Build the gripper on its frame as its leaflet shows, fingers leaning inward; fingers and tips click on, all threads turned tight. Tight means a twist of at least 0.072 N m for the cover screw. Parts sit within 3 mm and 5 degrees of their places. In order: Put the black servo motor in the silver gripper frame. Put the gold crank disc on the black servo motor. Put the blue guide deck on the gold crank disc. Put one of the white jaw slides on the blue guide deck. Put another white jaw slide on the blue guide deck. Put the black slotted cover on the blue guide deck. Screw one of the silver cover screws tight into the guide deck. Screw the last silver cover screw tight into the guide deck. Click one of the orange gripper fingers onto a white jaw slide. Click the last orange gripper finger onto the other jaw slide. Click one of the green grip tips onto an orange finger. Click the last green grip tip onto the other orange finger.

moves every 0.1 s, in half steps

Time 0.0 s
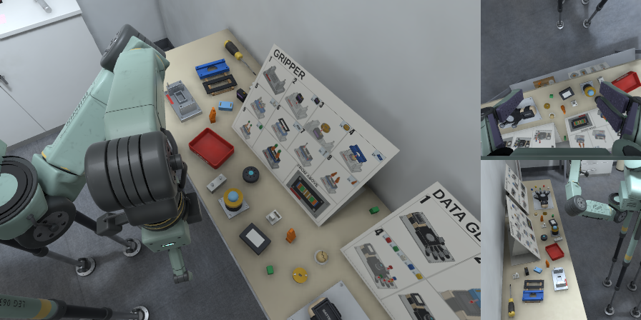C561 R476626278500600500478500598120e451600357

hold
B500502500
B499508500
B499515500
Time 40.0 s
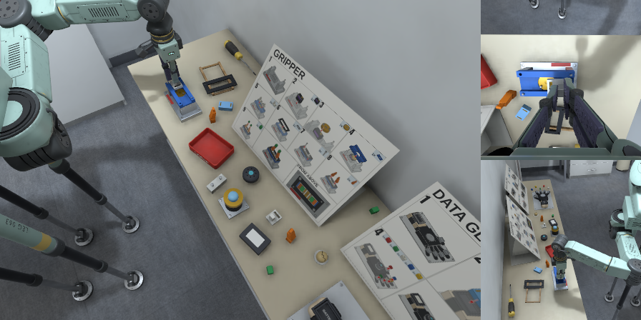C561 R449673421500600500450500587009e360624422

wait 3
R500504500502500501500
R500508500
R500512500
R500512500
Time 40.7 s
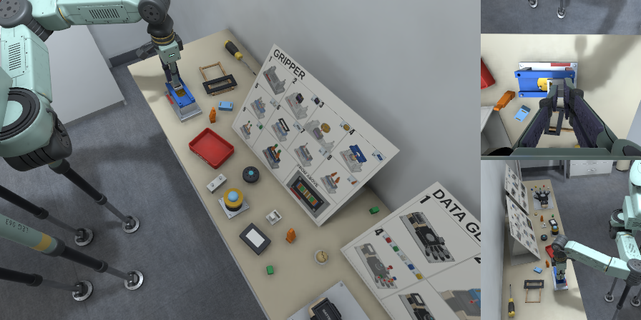C561 R449674421499600500450499587009e360624422

R500508500
hold
hold
R500504500
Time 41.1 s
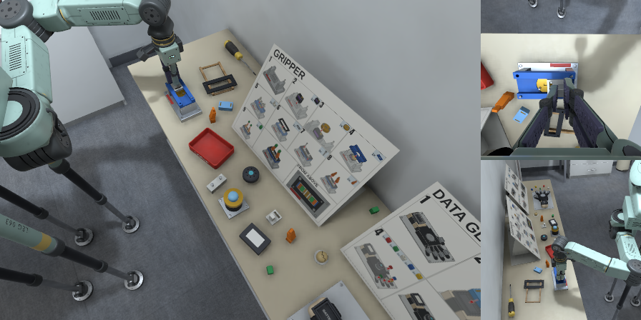C561 R449675421499600500450499587009e360624422

R500510500498500499500
hold
hold
R500504500500500500523
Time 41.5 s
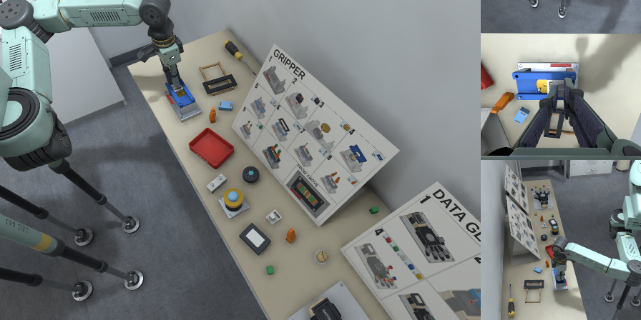C561 R449676421500600500450500587009e359625422

hold
hold
hold
hold
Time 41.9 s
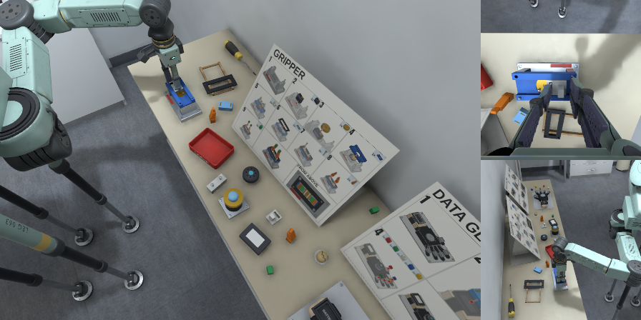C561 R449677421500600499450500587032e359626422

hold
R499496502
R500484500
R501468496500498500500
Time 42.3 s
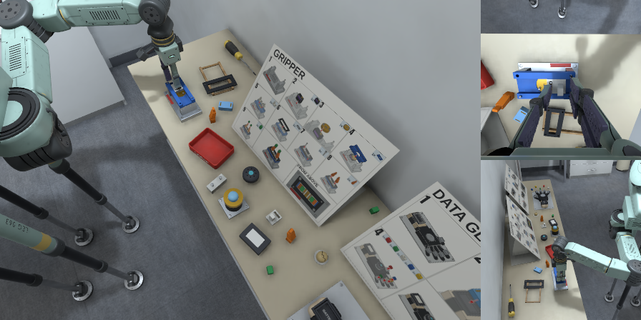C561 R449674421500600500450500586032e359625422

R511444483500492500500
R525434462500484500500
R544452433500472500500
R559482409500462500500
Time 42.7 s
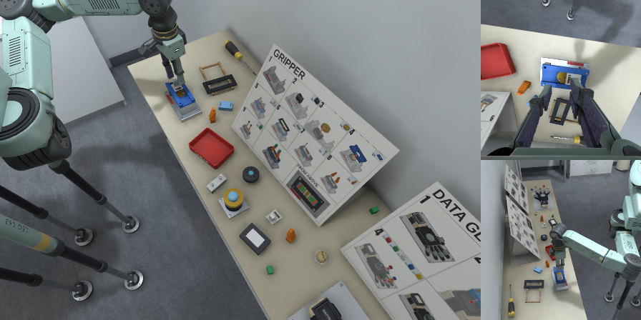C561 R456663410500600500436500577032e366617422

R567502399499458502500
R569512395500456500500e589458497
R567514395498456499500e590462493
R568514393498456499500e603494498
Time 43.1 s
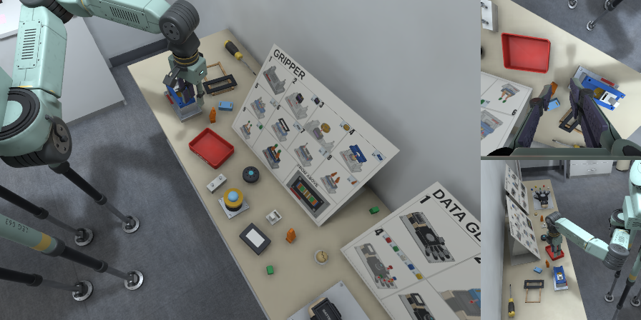C561 R471665388499600500415499553032e385608421

R569514394498454499500e611504494
R568514397499456497500e609510487
R569512395499456497500e615512479
R569514395500456500500e613502467
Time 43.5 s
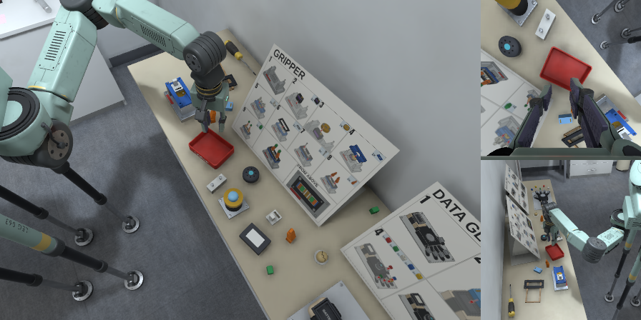C561 R486668365499600500402499522032e409610419

R569514395500454500500e615512460
R569514395499456497500e612518452
R569514395499456497500e605508441
R568514397501456498500
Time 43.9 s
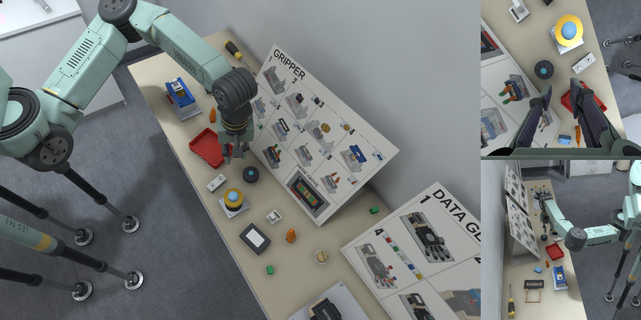C561 R501671343499600500401499489032e434611408

R566514397501456498500
R568512397499456497500
R567514401499456497500
R563518404499458497500
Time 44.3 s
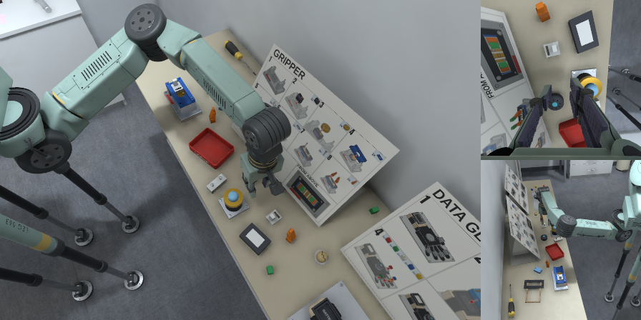C561 R515674320499600500410499457032e453610390

R557526415499464497500
R547534432501470498500
R528536459501482498500
R513534483
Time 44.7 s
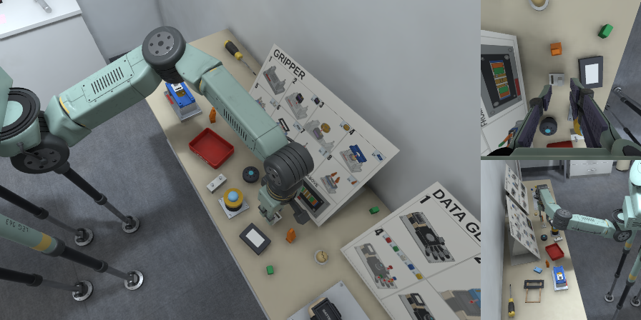C561 R524681308499600501419500442032e464613375

R504524501499498497500
R501512503
hold
hold
hold
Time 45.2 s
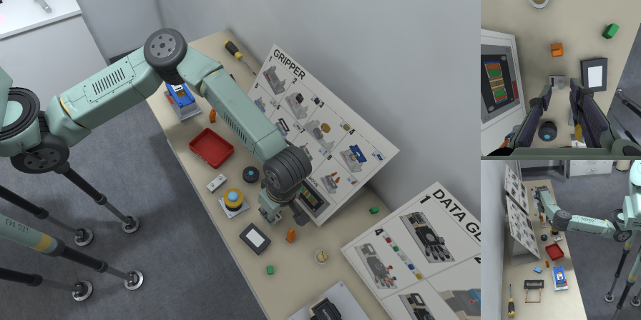C561 R524683308500600500419500441032e464615375

R499516502500500500494
R499532502
R500536500
R500532500
